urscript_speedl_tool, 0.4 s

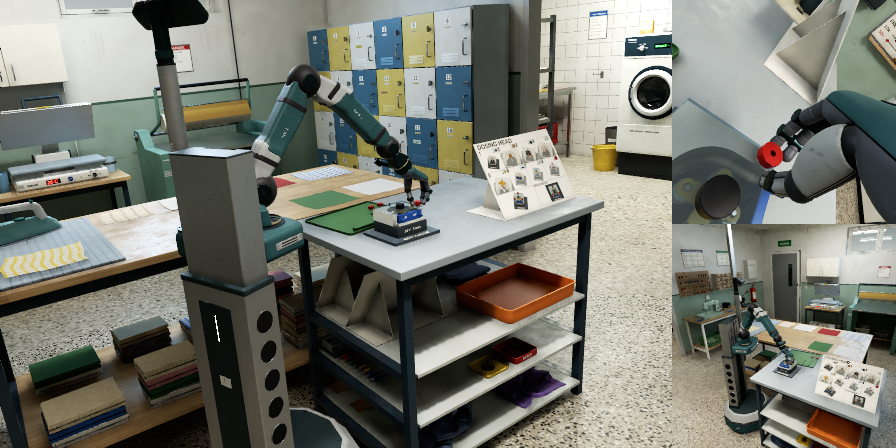R 239 508 1849, 1 100 0, 89 -1 45, 24, tips 16 29 125, 25 70 126, 6 66 125. Base. Camera 624, -2 29 96, 100 8 0

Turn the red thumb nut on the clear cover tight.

speedl(in_tool([0.029, 0.053, 0.001, 0.01, -0.01, -0.04]), a=5)
rq_move(199)
set_thumb([0.000, 0.000, 0.000])
set_index([0.000, 0.000, 0.000])
set_middle([0.000, 0.003, 0.002])
set_base([0.000, 0.000, -0.002])
